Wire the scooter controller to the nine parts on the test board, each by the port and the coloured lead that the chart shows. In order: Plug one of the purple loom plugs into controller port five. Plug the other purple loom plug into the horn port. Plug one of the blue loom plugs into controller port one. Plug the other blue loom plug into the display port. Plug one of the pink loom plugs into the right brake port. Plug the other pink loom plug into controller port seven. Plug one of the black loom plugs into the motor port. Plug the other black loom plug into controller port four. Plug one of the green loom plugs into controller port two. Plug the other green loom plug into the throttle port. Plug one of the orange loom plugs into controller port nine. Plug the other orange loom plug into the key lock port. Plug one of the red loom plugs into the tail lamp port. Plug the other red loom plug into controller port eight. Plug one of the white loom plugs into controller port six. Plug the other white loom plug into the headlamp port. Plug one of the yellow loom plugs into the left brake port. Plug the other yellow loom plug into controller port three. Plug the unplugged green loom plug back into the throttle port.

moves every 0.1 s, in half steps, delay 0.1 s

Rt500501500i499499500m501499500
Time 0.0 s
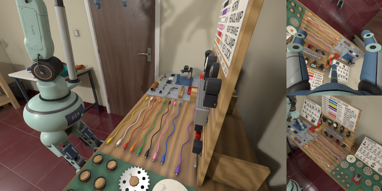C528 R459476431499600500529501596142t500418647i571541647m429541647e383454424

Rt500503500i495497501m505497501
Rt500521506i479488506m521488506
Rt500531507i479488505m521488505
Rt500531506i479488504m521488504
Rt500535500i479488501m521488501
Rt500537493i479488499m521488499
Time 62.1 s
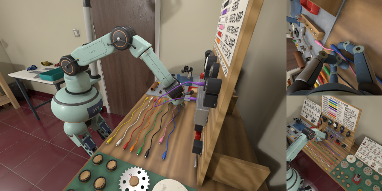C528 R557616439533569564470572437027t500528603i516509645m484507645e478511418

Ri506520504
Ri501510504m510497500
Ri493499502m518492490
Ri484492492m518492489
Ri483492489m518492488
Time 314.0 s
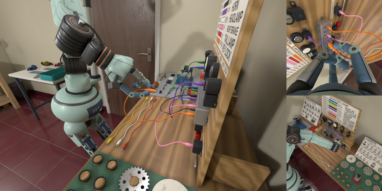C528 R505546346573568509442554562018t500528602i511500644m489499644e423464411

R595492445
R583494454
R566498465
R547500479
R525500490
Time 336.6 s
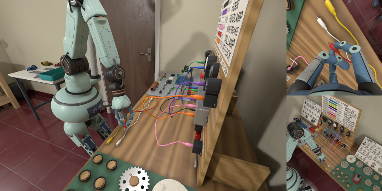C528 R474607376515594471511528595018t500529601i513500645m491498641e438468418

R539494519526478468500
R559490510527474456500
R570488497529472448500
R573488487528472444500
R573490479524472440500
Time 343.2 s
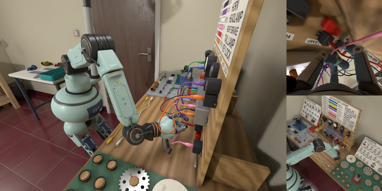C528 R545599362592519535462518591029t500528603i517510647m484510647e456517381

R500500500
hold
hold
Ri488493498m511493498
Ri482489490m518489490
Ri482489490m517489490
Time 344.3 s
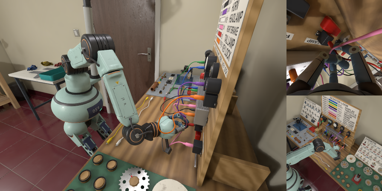C528 R545599363592519535462518591015t500528603i509501643m491501643e456517381

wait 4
R508500499
R516500499
R520500495
R523498490
R527498488
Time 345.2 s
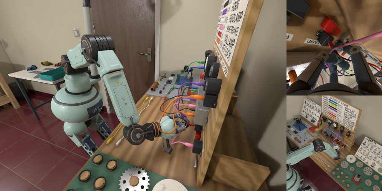C528 R546599362592519535462518591016t500528601i509503643m491503642e457518381

R525500490
R521500489
R517500487
hold
R514500495t500500501
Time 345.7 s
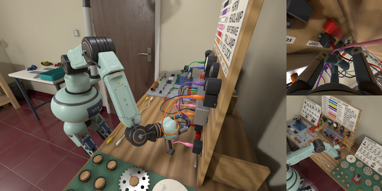C528 R547599361592519536461518590020t500529601i509509644m491508643e457519381

R502500504t500500502
R491500513
R491500511
Ri481496489m518496489
Rt500500498m518499490
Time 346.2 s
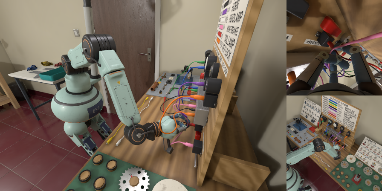C528 R546599363592519535462518591015t500528603i509502643m491501642e457517382

Ri481499490
hold
Ri500502499m499502499
Rt500500501i508505499m492505499
Ri508505499m492505499
Rt500500502i509504499m491505499
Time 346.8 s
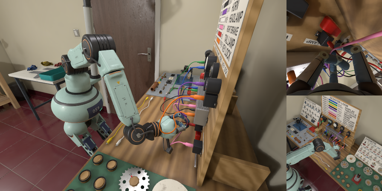C528 R546599363592518535462518591020t500529601i512504642m488503641e457517382

Ri508505502m492506503
Ri502504504m497504505
Ri499503504m502502504
Rt500500499i497501503m503501503
Rt500499498
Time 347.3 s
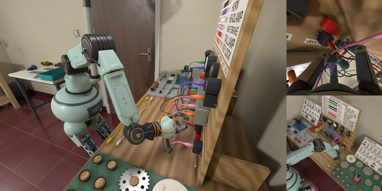C528 R546599363592518535462518591031t500529603i519510646m482509645e457517382

hold
Rt500500499i499500500
hold
Rt500500501
R496500500t500500501
R478498501
R456494503t500500501
R433490511
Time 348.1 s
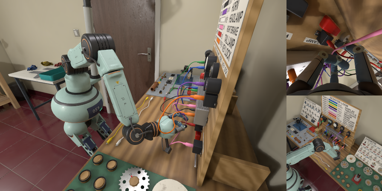C528 R544599363592519535462518591029t500528602i517510646m483510646e456516381

R411490522
R396490537498498498500
R397490543496496498500
R434494531498494498500
R479498511
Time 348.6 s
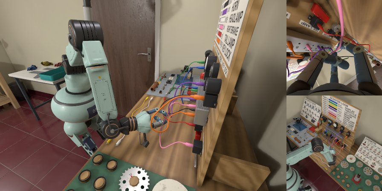C528 R520596371592519535462520590029t500528603i517510646m483510646e447505380

R498502500500498500500
hold
R500500500
hold
hold
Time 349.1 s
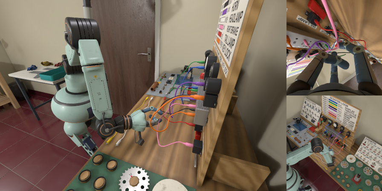C528 R517596372591518536461521590029t500528602i517510646m483510646e446504379

hold
hold
R452498525488488495500
R403494553475474490500
R392492563467466484500
R402494565463460482500
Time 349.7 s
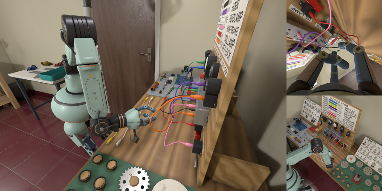C528 R507596378589519543454530583029t500528603i517510646m483510646e442502378

R411496570461456481500
R419498574459456481500
R430500585457456481500
R446504594459456483500
R471510604459454483500
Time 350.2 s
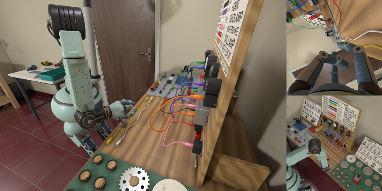C528 R483595398572526565437565544029t500528603i517510646m483510646e436494379

R497512606461454483500
R519516609459456483500
R533518602459458483500
R539518600461458483500
R543518599461460483500
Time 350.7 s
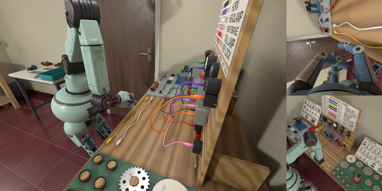C528 R483599427548544576442581489029t500528603i517510646m483510646e446486395

R548518593463462482500
R556518588465462482500
R571518573469468486500
R586514550473476490500
R602508519481484491500
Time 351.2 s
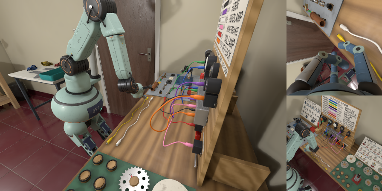C528 R498605451529564571467577445029t500528602i517510646m483510646e457482418

R609502489490490495500
R602500467
R590502462
R568506467
R547510477
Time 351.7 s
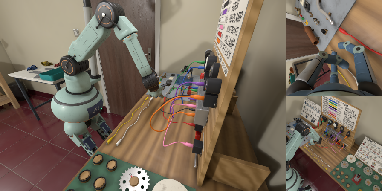C528 R525606448525569568475572435029t500528603i517510646m483510646e465489421

R523508486
hold
hold
hold
R509504515498496500500
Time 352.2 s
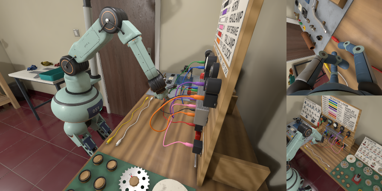C528 R531608445526569568475572435029t500528603i517510646m483510646e468493419

R516508529498494500500
R518512533500492500500
R516516529500492500500
R512520523500492500500
R511520519500494498500
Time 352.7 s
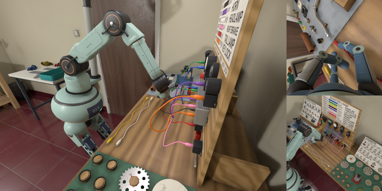C528 R535610452522570568479572434029t500528602i517510646m483510646e471497423

R507522512
R502522504
R498522500
R500518500
R500512500
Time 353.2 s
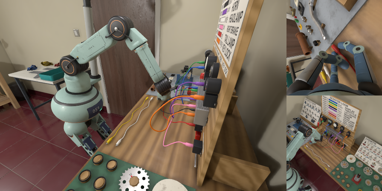C528 R536616454520570569481572433028t500528602i517509646m483509646e474502423

Ri500505502m501505502
Ri500509503m501509503
Ri501512504m502512503
Ri501515504m502515503
Ri501517503m502518502
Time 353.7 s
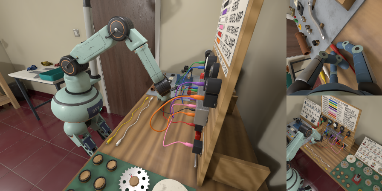C528 R536616454520570569481572433026t500528603i516507646m483507647e475502423

R500512502500500502500
Ri488494497m512494497
Ri482490490m518490490
hold
R500506504i487497493m513497493
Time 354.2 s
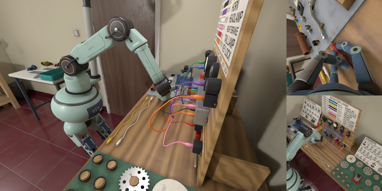C528 R536617454520569569481572433020t500528603i512504646m488504646e475502423

hold
Ri487501495m513500494
hold
hold
hold
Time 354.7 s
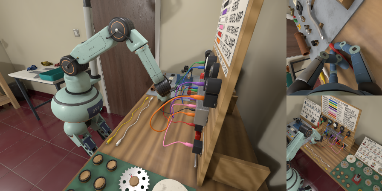C528 R536617454520570569481572433019t500528603i512502645m488502645e475503423

hold
Rt500500498i485497492m515496492
Rt500500499i480495488m520495488
hold
Rt500500502
Rt500500501i481497489m519497489
Ri481498490
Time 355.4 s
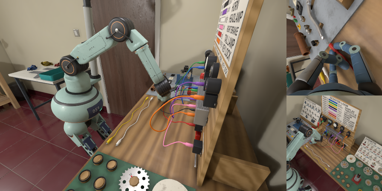C528 R536617454520570569481572433018t500528602i511500644m489500644e475503423

hold
hold
hold
R496486494
R487472491
R466464494500502504500
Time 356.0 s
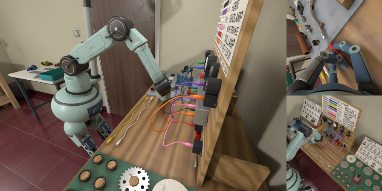C528 R536615453520570569481572433018t500528602i511500644m489500644e474502423

R442464498499506508500
R417474494493512515500
R405484484487520519500
R405484464479530517500
R414480446471536514500
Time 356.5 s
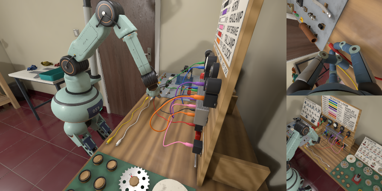C528 R517608450521576562465564432018t500528602i511500644m489500644e464487424

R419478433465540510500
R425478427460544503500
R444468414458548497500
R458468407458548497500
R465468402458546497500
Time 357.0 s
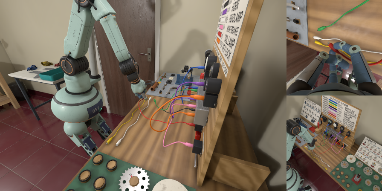C528 R498601428533592523435540436018t500528602i511500644m489500644e442468428

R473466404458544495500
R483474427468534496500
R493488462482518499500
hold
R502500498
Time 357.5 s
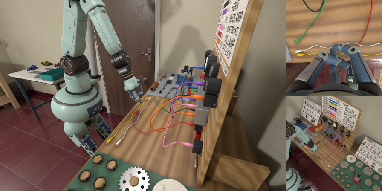C528 R493594409537592488418526448010t500528602i506500641m495499641e430461432

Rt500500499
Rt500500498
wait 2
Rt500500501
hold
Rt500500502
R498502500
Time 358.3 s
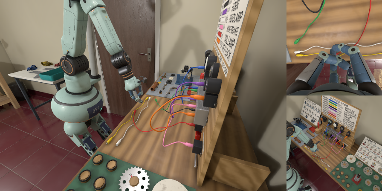C528 R493594409537592487418526448010t500528601i506500641m495499641e430461432

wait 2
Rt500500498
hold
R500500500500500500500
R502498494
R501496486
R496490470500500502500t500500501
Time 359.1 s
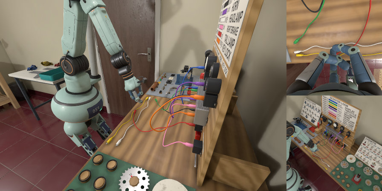C528 R493594409537592487418526448010t500528601i506500641m495499641e430461432

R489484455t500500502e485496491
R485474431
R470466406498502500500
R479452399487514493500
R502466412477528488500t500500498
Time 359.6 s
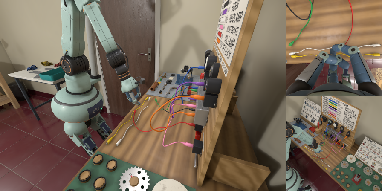C528 R489588394537592487418526449010t500528603i505499641m495499641e425459430

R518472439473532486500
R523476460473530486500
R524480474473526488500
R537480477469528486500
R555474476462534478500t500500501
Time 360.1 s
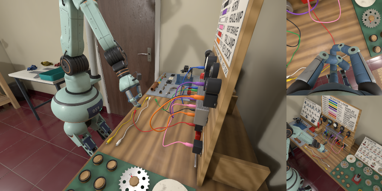C528 R493580377541581458410527465010t500528600i505499641m495499641e424459431

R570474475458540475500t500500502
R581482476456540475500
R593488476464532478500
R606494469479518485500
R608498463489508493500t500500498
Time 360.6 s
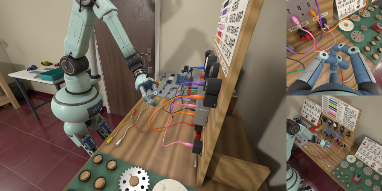C528 R512574369534552422408537485010t500528602i505499641m495499641e444468430

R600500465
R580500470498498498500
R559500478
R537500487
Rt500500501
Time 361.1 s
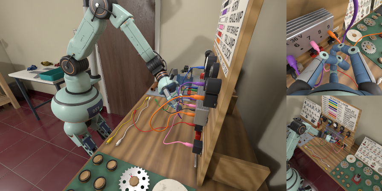C528 R535573360532547418409539486010t500528600i506500641m495500641e458480427

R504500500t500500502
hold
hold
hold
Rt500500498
